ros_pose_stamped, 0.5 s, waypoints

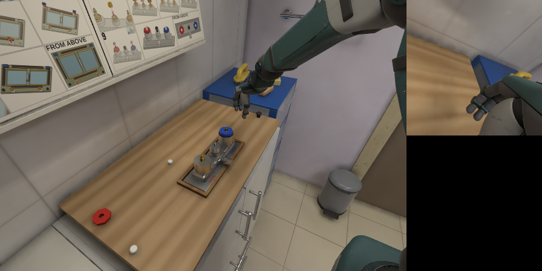R 507 -418 149, 2 -1 -100, 71 -70 2, 38, tips 15 21 125, 24 73 125, 6 73 125. Base. Camera 268 228 553, 43 -67 -61, -85 -52 -2
pose: {position: {x: 0.5069, y: -0.4176, z: 0.1488}, orientation: {x: 0.923, y: 0.386, z: 0.005, w: 0.009}}
gripper: {position: 0.0376}
thumb: {thumb_x: 0.0149, thumb_y: 0.0205, thumb_z: 0.1245}
index: {index_x: 0.0242, index_y: 0.0733, index_z: 0.1251}
middle: {middle_x: 0.0064, middle_y: 0.0730, middle_z: 0.1254}
base: {forward: 0.0000, left: 0.0000, turn_left: 0.000}

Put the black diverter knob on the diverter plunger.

pose: {position: {x: 0.4750, y: -0.5522, z: 0.1061}, orientation: {x: 0.952, y: 0.306, z: 0.003, w: 0.010}}
gripper: {position: 0.0379}
thumb: {thumb_x: 0.0150, thumb_y: 0.0203, thumb_z: 0.1245}
index: {index_x: 0.0241, index_y: 0.0734, index_z: 0.1250}
middle: {middle_x: 0.0063, middle_y: 0.0731, middle_z: 0.1253}
base: {forward: -0.0001, left: 0.0000, turn_left: 0.000}
